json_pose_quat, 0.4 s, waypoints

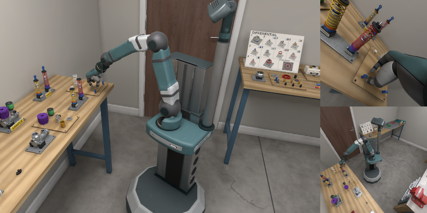R 127 -521 51, -15 -5 -99, 32 -95 0, 9, tips 15 30 125, 15 64 125, 6 43 74. Base. Camera 968 582 790, -68 -49 -54, -61 79 6
{"arm": {"position": [0.127, -0.521, 0.051], "rotation": [0.013, 0.984, 0.160, -0.078], "gripper": 0.009, "thumb": [0.015, 0.030, 0.125], "index": [0.015, 0.064, 0.125], "middle": [0.006, 0.043, 0.074]}, "base": [0.000, 0.000, 0.000]}

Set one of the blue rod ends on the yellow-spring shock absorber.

{"arm": {"position": [0.127, -0.521, 0.029]}}
